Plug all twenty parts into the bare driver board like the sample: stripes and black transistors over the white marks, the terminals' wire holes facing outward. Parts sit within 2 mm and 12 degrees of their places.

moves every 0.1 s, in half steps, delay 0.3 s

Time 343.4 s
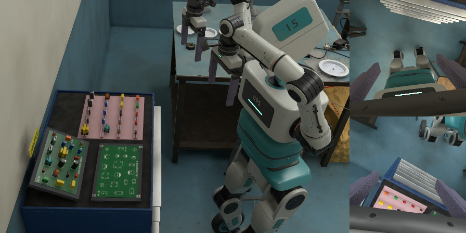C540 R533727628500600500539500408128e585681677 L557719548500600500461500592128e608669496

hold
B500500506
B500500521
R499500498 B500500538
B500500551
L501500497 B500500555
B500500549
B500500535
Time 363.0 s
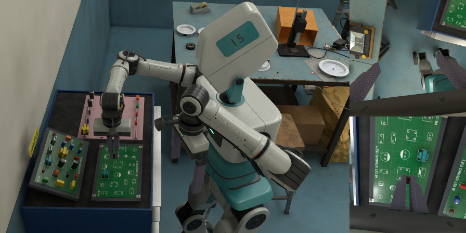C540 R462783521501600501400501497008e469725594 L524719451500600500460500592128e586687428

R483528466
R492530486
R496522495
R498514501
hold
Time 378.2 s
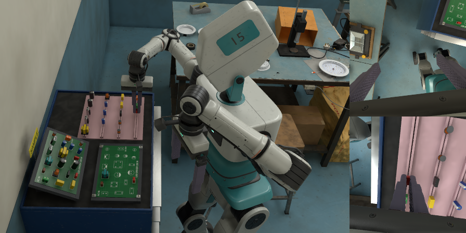C540 R479788599500600500400500500008e510736666 L524719451500600500460500592128e587686428

R499500383498570501500
R501500378498574501500e413476400
R501500378498576501500e424474391
R499500379498574501500e438476387
R501500378498574501500e449480385
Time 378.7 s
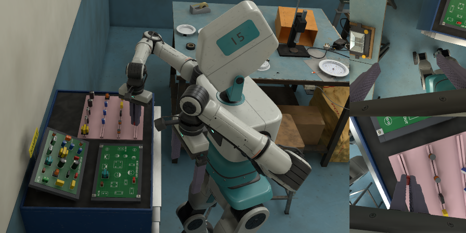C540 R479787575500600501412500547008e488731648 L524719451500600500460500592128e587686428

R501500383498574501500e463480385
R499500388498570501500
R498504408498558501500
R498508434498540501500
R497508462498524501500
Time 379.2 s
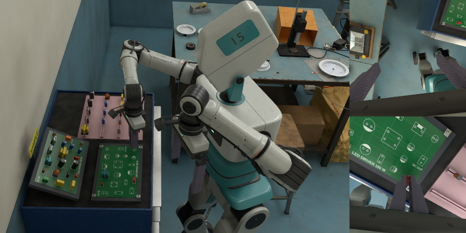C540 R480788542501600501464499593008e471724616 L524719451500600500460500592128e587686428

R498508486498512501500
R498506496
hold
hold
R500504500
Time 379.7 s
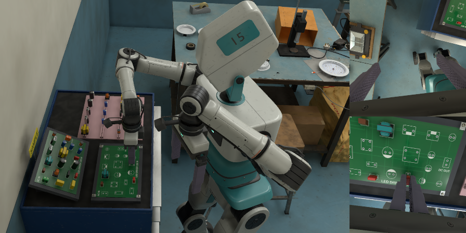C540 R479789526500600500497500600008e469724600 L524719451500600500460500592128e587686428

R500508500
R501512502
R501514502
R500512500
R500510500
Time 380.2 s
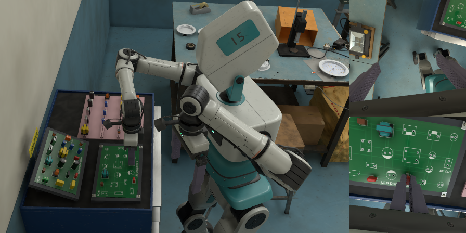C540 R479791526501600500498500600008e469724600 L524719451500600500460500592128e587686428

hold
hold
R500504500500500500517
hold
hold
hold
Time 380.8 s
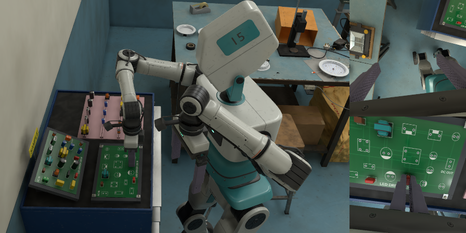C540 R479793526500600500498500600008e469725600 L524719451500600500460500592128e587686428

hold
hold
R500494500
R500484500
R500474500
R501470502
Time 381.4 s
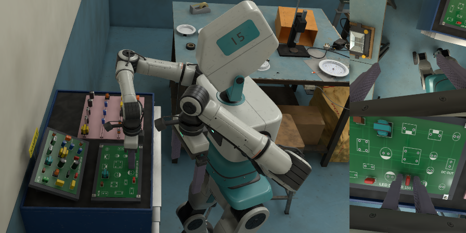C540 R480793526500600500498500600025e469726600 L524719451500600500460500592128e587686428

R500474511500494500500
R499484529500484500500
R500492556500472500500
R499498585500458500500
R499500607500446500500
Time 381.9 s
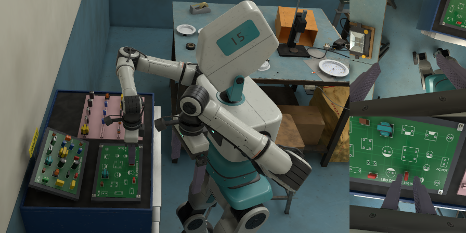C540 R480787527500600500494500600025e469723601 L524719451500600500460500592128e587686428

R497500618502440499500
R499500622502438499500
R499500622502438499500e562514617
R500502624502438499500
R500500624502436499500
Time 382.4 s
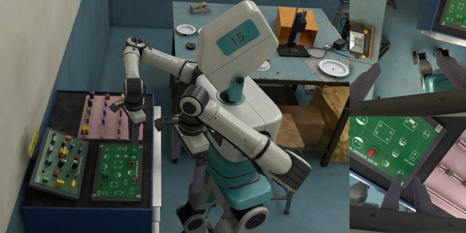C540 R479786554500600499450500586025e475726626 L524719451500600500460500592128e587686428

R500500624502436499500
R499500622502438499500
R497500618502440499500
R500502613502442499500
R499504596503452501500
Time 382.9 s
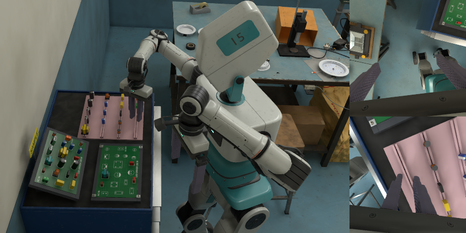C540 R479786588500600499409500542025e497733657 L524719451500600500460500592128e587686428

R498506568503466501500
R498506538502478499500
R498506516
R498504505
hold
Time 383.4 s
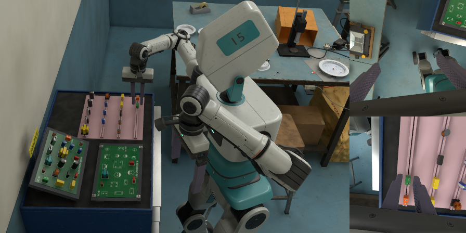C540 R479787613500600499400500500025e523738671 L524719451500600500460500592128e587686428

hold
R500510500
R500518500
R501520502
R500518500
R500516500
